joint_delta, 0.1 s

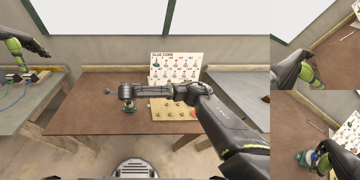R joints 78 10 -91 100 44 -95 100, 460 42 70, -6 1 -100, 98 -17 -6, 16, tips 17 25 107, 18 67 108, 6 44 65, -10 41 58, -21 41 53. L joints 106 74 -63 103 86 -98 27, 433 392 381, 0 0 -100, -100 0 0, 96, tips 15 12 123, 21 -106 124, 4 -106 125, -13 -107 122, -28 -104 102. Torso joints 453. Base. Head 0 46. Camera 103 3 561, 69 0 -72, 0 -100 0

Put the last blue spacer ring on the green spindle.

R497499498496496504500485t500502499i501495498m500500500r500500500l501500500 L499500500499500500499500 B500500500
